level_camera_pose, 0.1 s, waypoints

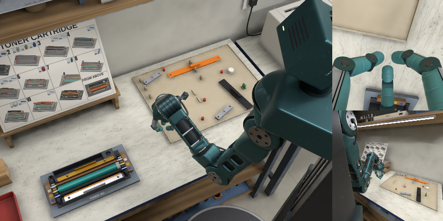R 22 1163 790, -1 100 5, 13 5 -99, 14, tips 0 -15 153, 14 8 153, -13 8 152. Base. Camera 1252, 2 80 60, 100 -3 0
R506791448499600505513505401014t500500500i500500500m500500500 B500500500

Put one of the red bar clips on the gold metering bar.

R525791459501600503504503400014t500499500i501500500m499500500
